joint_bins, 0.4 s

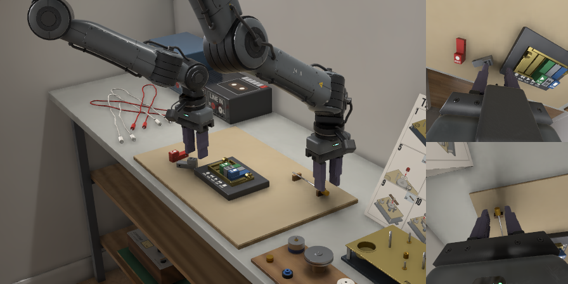R joints 15 11 -19 51 -30 -58 -48, 440 -229 56, 0 0 -100, -100 0 0, 35. L joints -16 -5 -26 80 28 -65 12, 260 77 72, 0 0 -100, 24 -97 0, 38. Torso joints 786. Base. Camera -456 -1271 807, 45 79 -42, 86 -51 -5

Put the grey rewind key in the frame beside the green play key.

128 128 128 127 128 128 128 94 121 113 156 127 134 140 175 102 128 128 128 128
